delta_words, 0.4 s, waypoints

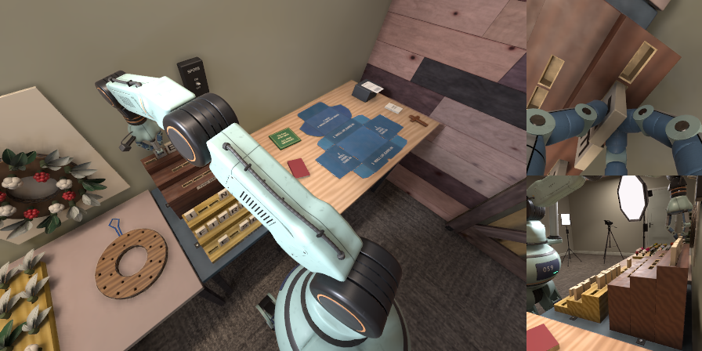R -390 544 523, -5 99 11, -67 -11 73, 5, tips 0 -14 145, 4 7 142, -7 6 143. Base. Camera 790, 0 80 59, 100 0 0

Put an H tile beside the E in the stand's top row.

R left 2 down 7 away 3 open 14t501527482i478481478m518478481 B500500500
